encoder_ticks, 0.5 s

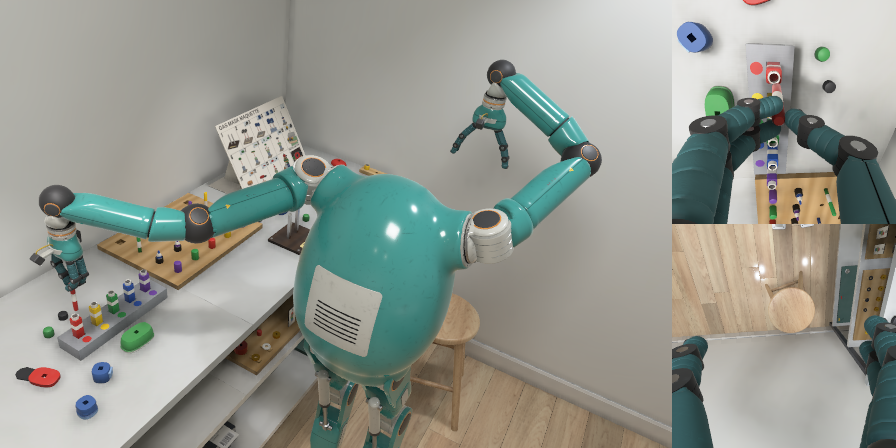R joints 116 51 -52 99 119 -115 -6, 361 -89 1233, 0 0 -100, 0 100 0, 126, tips 0 -75 146, 12 74 147, -12 74 147. L joints -66 28 104 44 -118 102 -35, -495 594 980, 0 7 -100, -1 100 7, 1, tips 0 9 146, 12 -9 147, -12 -10 147. Torso joints 474. Base. Camera -1104 -435 1896, 74 39 -55, 52 -85 9
3365,2633,1461,3174,3402,735,1984,126,0,-75,146,12,74,147,-12,74,147,1293,2362,3230,2544,701,3206,1652,1,0,9,146,12,-9,147,-12,-10,147,474,0,0,2048

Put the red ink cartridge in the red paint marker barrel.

3363,2633,1460,3174,3401,736,1983,126,0,-75,146,12,74,147,-12,74,147,1296,2368,3229,2518,687,3190,1633,0,0,7,145,12,-8,146,-12,-7,146,475,0,0,2048
